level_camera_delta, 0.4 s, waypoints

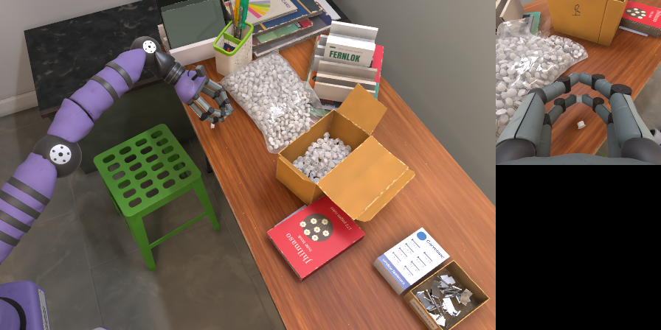R -71 838 724, 76 58 -29, -36 0 -93, 0, tips 18 -5 146, 18 8 146, -18 11 147, -18 -10 147. Camera 917, -1 83 55, 100 1 0

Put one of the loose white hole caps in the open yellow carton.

R501409499500500500500t500502499i500497499m500494498r500507498
